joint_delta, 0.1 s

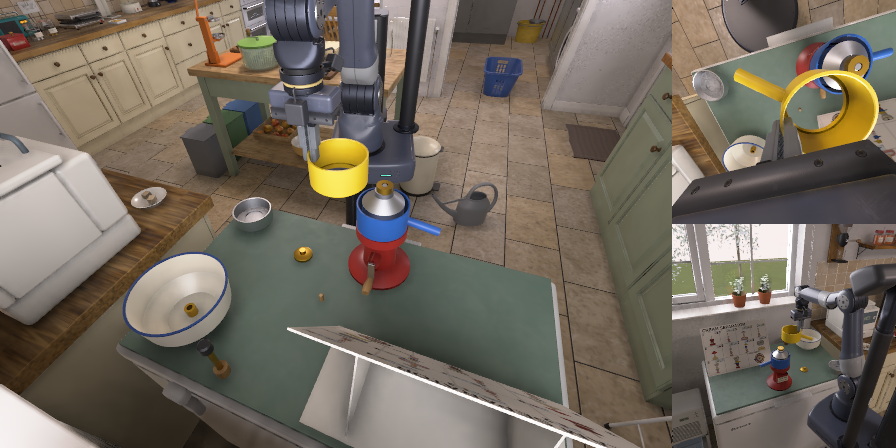R joints 9 21 76 0 83 4, 489 -65 337, 0 0 -100, 22 97 0, 4. Torso joints 580. Base. Camera 991 58 645, -71 -12 -69, -12 99 -5

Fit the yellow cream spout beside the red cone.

R475500490500510430496
